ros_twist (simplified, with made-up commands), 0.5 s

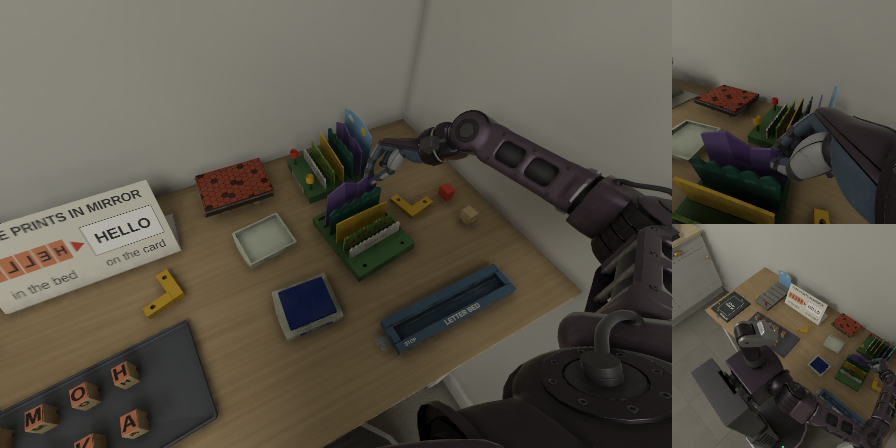R 526 -260 99, -6 60 -80, 99 14 4, 0, tips 13 33 104, 20 44 105, 5 45 105, -9 36 47, -18 35 43. Base. Camera 121 -30 553, 57 -22 -79, -36 -93 0

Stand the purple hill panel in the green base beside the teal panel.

twist: {linear: {x: -0.002, y: 0.016, z: -0.011}, angular: {x: -0.19, y: -0.04, z: 0.00}}
gripper: {position: 0.000}
thumb: {thumb_x: 0.000, thumb_y: 0.000, thumb_z: 0.000}
index: {index_x: 0.000, index_y: 0.000, index_z: 0.000}
middle: {middle_x: 0.000, middle_y: 0.000, middle_z: 0.000}
ring: {ring_x: 0.000, ring_y: 0.000, ring_z: 0.000}
little: {little_x: 0.000, little_y: 0.000, little_z: 0.000}
cmd_vel: {linear: {x: 0.000, y: 0.000}, angular: {z: 0.000}}
